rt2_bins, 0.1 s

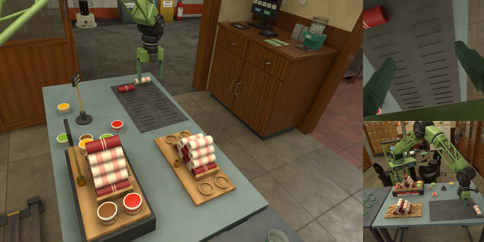R 1037 217 96, -1 0 -100, 89 -46 -1, 93. Base. Camera 255 -402 595, 70 38 -60, 53 -84 9

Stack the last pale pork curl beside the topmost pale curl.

0 139 144 124 128 128 128 26 128 128 128
